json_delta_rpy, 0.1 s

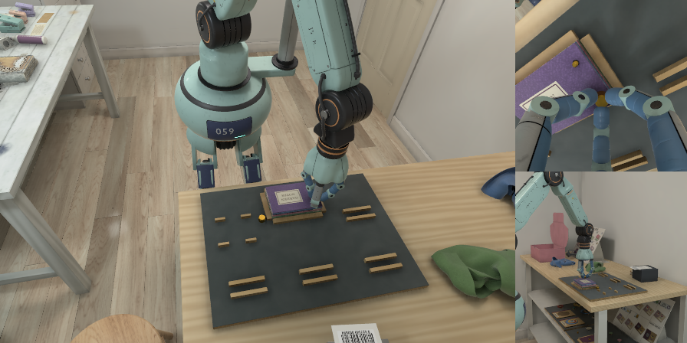R 426 156 55, 0 -1 -100, 89 46 -1, 11, tips 0 -13 147, 12 7 146, -11 7 146. Base. Camera 848 -93 615, -68 16 -72, 19 98 4

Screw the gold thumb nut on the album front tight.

{"arm": {"rotation": {"roll": 0.1, "pitch": 0.1, "yaw": -12.7}, "grip": 0.00}}
